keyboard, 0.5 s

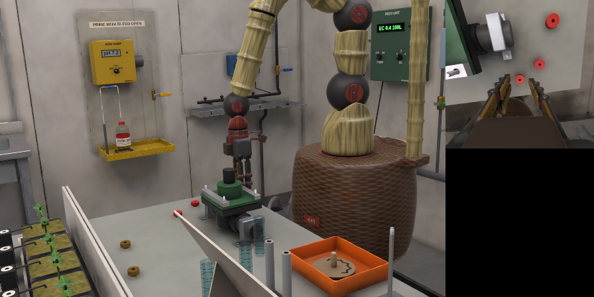R 35 462 1371, 1 100 0, -35 1 94, 44. Camera 513, -1 23 97, 100 5 0

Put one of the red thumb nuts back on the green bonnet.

> d1 f21
